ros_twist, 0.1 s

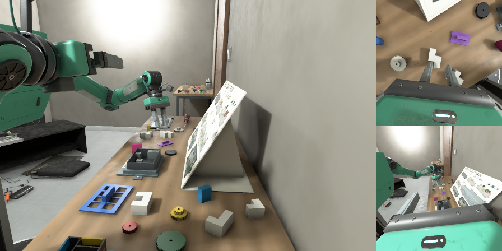R 478 -234 1116, 10 99 -7, 99 -9 14, 110. L 522 328 861, 23 -21 -95, -66 -75 1, 34. Base. Camera 696 -688 1124, -5 97 -25, 100 6 2

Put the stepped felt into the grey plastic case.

right_twist: {linear: {x: 0.000, y: 0.000, z: 0.000}, angular: {x: 0.00, y: 0.00, z: 0.00}}
right_gripper: {position: 0.110}
left_twist: {linear: {x: -0.004, y: 0.013, z: -0.047}, angular: {x: 0.00, y: 0.00, z: 0.00}}
left_gripper: {position: 0.034}
cmd_vel: {linear: {x: 0.000, y: 0.000}, angular: {z: 0.00}}
